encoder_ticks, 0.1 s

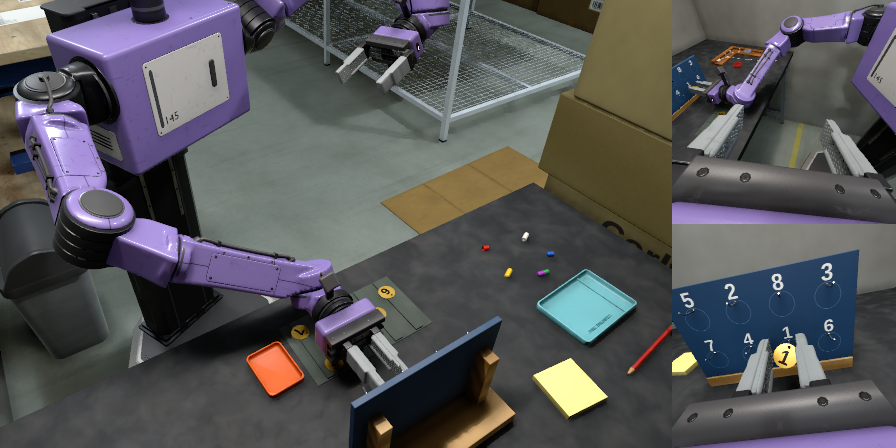R joints 82 31 67 78 -35 87 94, 738 -250 925, 92 -39 -2, -39 -92 0, 29. L joints 150 58 31 108 28 -77 101, 441 143 1139, -14 -92 -37, -97 21 -14, 94. Torso joints 720. Camera 904 -635 1554, -42 63 -65, 83 56 1
2978,2400,2814,2932,1651,3035,3112,29,3760,2709,2396,3274,2365,1175,3196,94,720

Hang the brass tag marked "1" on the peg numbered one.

2974,2395,2816,2915,1654,3019,3121,28,3759,2709,2396,3273,2366,1175,3195,94,720
